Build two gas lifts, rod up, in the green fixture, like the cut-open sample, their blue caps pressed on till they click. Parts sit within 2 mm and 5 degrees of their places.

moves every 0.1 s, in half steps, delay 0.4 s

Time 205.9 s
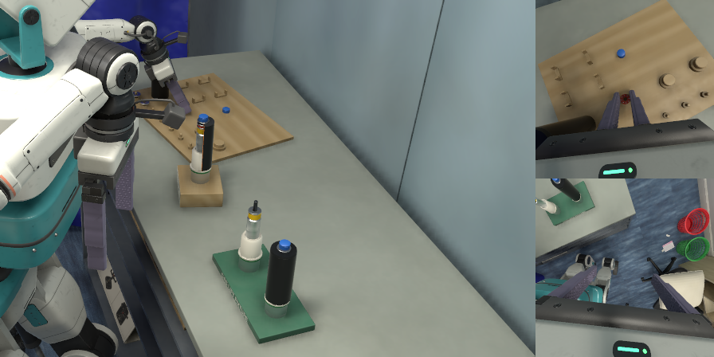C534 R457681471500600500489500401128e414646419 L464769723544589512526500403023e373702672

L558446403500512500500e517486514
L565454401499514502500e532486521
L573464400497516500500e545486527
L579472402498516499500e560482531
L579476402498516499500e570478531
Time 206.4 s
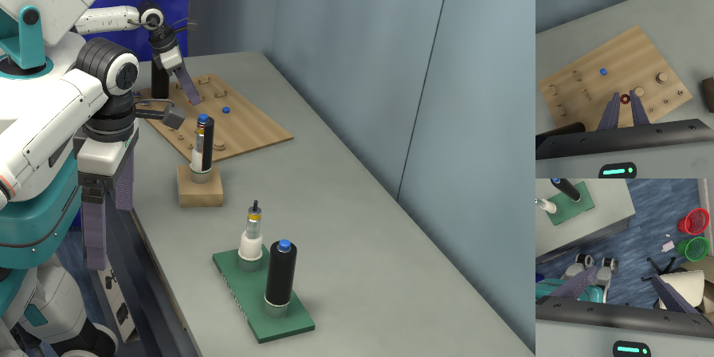C534 R457682471500600500489500401128e414646419 L474752703545589509519501402023e373697673

L579478399498516499500e580476529
L576478397498518499500e585470525
L570478395500518500500e589464521
L560478391500518500500e587464514
L551472387498518499500e585462507
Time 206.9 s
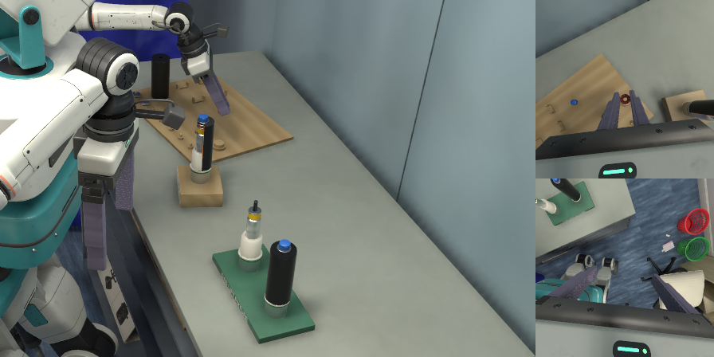C534 R457682471500600500489500401128e414646419 L493745679545589503506500400023e386693680

L536470380498518499500
L523468377498518499500
L510466377498516499500
L500464376498516499500
L494464377500516500500
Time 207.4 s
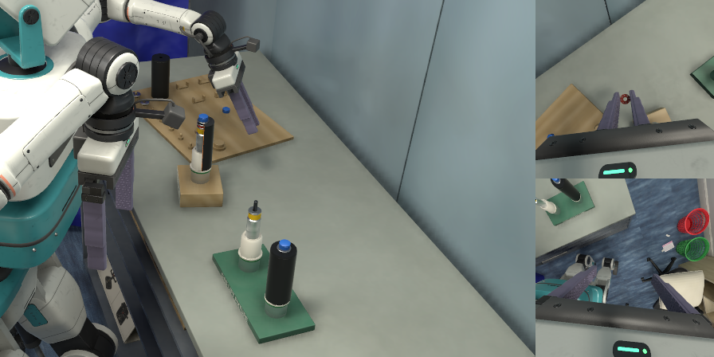C534 R457681471500600500489500401128e414646419 L510738648545589495489500401023e410683685

L491466377499514502500e582448469
L490468376497514500500e584444457
L493468376498512499500e587444447
L498474375499510502500e592446431
L504480377499508502500e588450420
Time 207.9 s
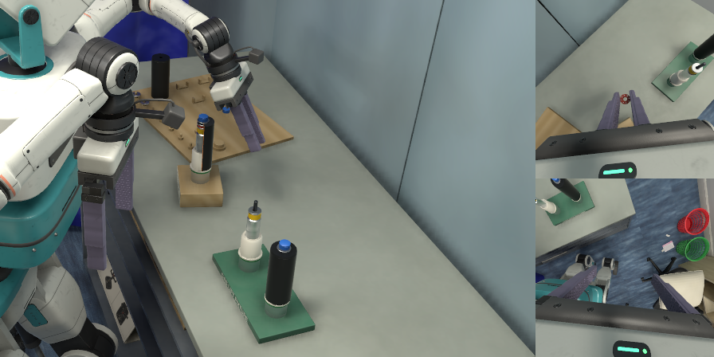C534 R457682471500600500489500401128e414646419 L511728610544589488473501404023e438669679

L511488388e578460416
L514498403e565474424
L513510433e544490443
L509520464
L503524487
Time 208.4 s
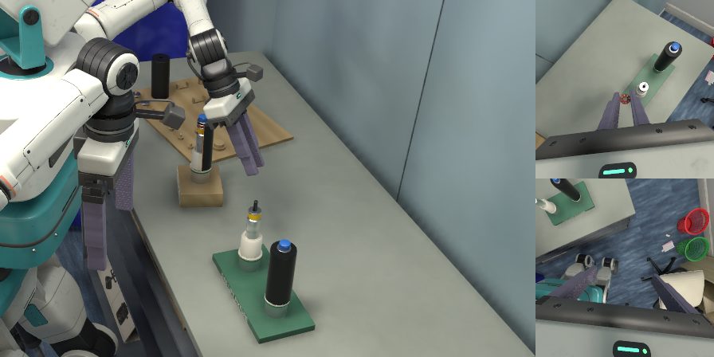C534 R457681471500600500489500401128e414646419 L511721576542590485465501406023e462654659

L501522498
L500512500
hold
hold
hold
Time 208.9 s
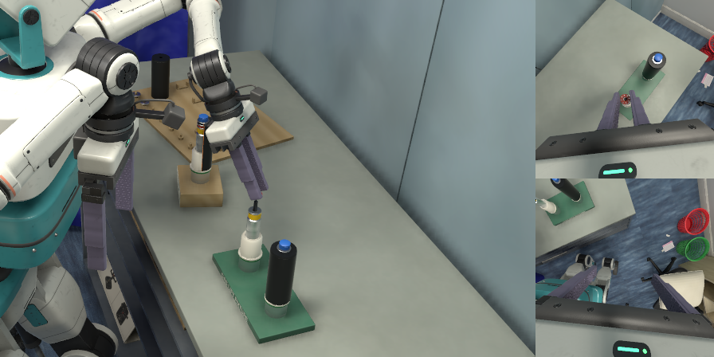C534 R457681471500600500489500401128e414646419 L513726566542589484465500406023e470654650

L502508501
L502516501
L500524500
L499530502
L500526500
L500518500
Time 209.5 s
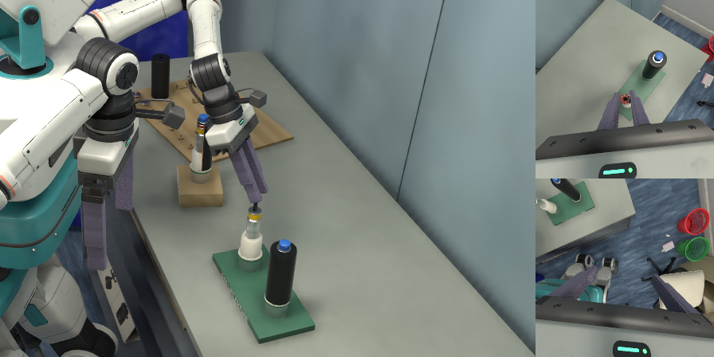C534 R457681471500600500489500401128e414646419 L513728566542589484465500406023e470655650

L500510500
hold
hold
hold
hold
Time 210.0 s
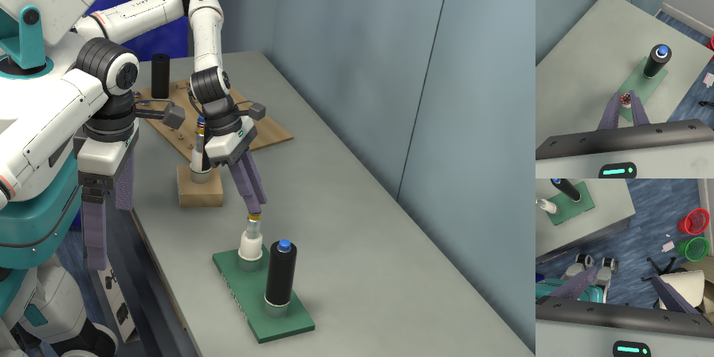C534 R457681471500600500489500401128e414646419 L513734566542589484465500406022e471658649

L500500500500500500515
hold
hold
hold
hold
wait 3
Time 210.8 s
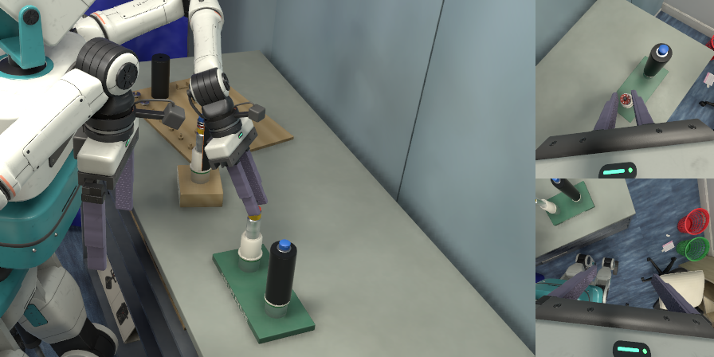C534 R457681471500600500489500401128e414646419 L513734566542589484465500406037e471658649

L500480500
L499456502
L499428504e482464506
L497406510e474456513
L489396530e460464530
L480404553e448478548
L474436582e435504571
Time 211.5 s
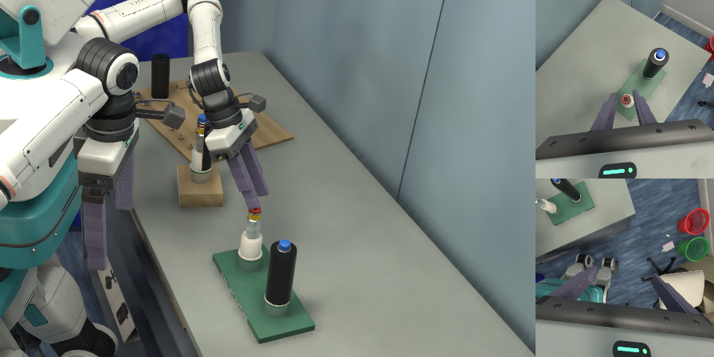C534 R457681471500600500489500401128e414646419 L513725567542589484465500406037e469654650

L473470607e422532586
L476500622e411558590
L479520627e403570581
L485530627e401578569
L488532626503500500503e398576553
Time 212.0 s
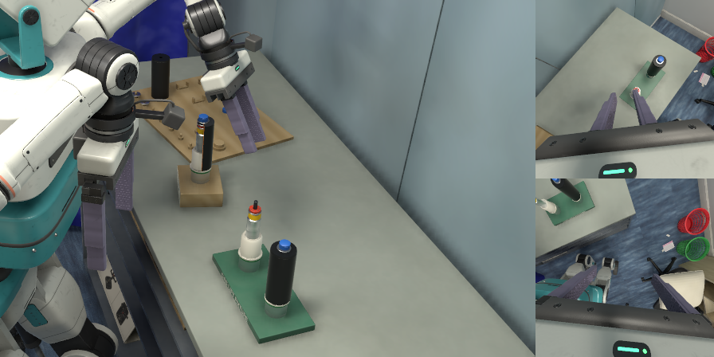C534 R457681471500600500489500401128e414646419 L507704585543589484465500406037e453652666

L488536626
L486536625502500501500
L483534625
L477534623
L469532621
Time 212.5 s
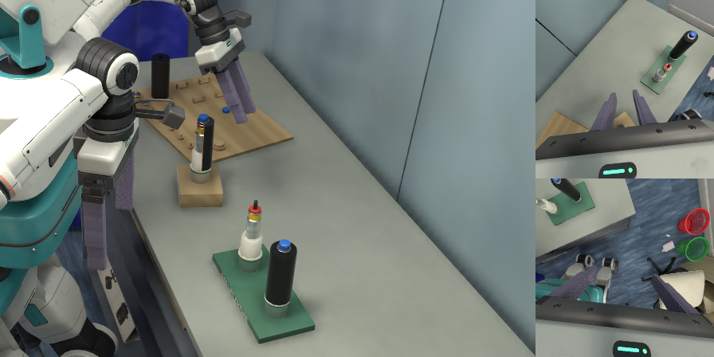C534 R457681471500600500489500401128e414646419 L503710616543589483464500407037e430669682

L460530619e425556488
L450528616e430556482
L441524611503502500500e432546479
L430520605e435540476
L422520599502500501500e442534473
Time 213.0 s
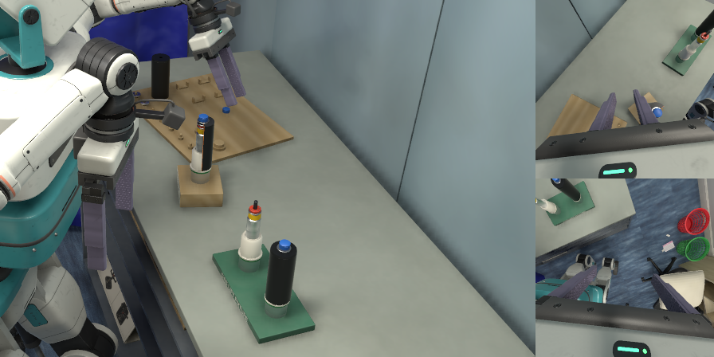C534 R457681471500600500489500401128e414646419 L496719651542589483464499407040e404687684

L418520595e447528473
L413520594e452522474
L411520590e446498477
L410522589
L411528590
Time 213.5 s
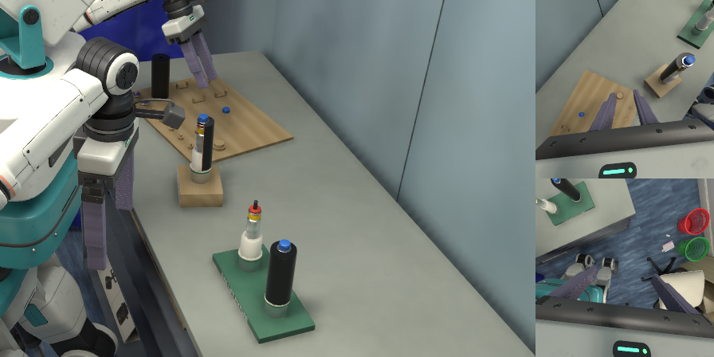C534 R457681471500600500489500401128e414646419 L475726683543589483463500407040e382702676

L418536591
L426548592e493498497
L433560590e506504502
L446580580e513506506
L460594568e519510508
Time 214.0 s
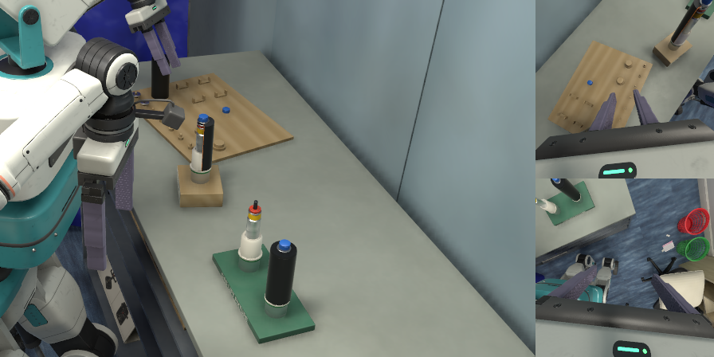C534 R457681471500600500489500401128e414646419 L450734708543589483463499407040e371701671

L475596547e519516505
L490590525e517522501
L498568512e513520497
L500542503502500501500
L500522500
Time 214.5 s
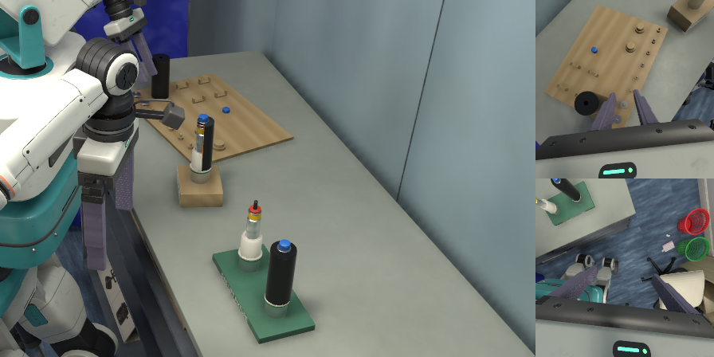C534 R457682471500600500489500401128e414647419 L436756728543589482463499407040e375704672

L502510501
L502504501
hold
hold
L500510500
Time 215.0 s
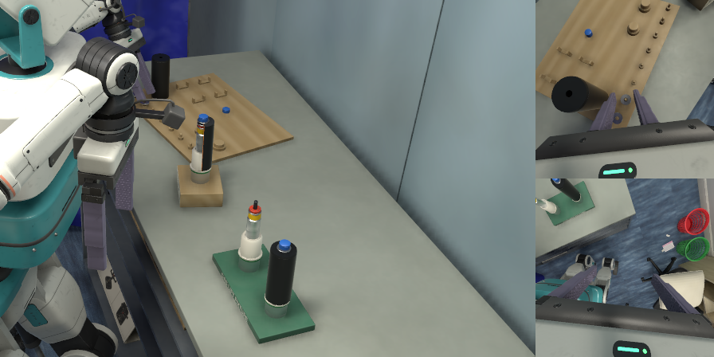C534 R457681471500600500489500401128e414646419 L436767729542589483463500407040e377707672

L500518500
L500518500
L500514500
L500508500
hold
hold
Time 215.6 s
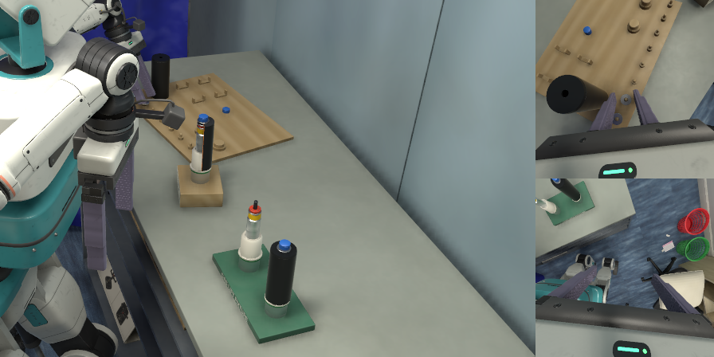C534 R457681471500600500489500401128e414646419 L436770729542589483463500407040e377708672

L500500500500500500477
hold
hold
hold
hold
hold
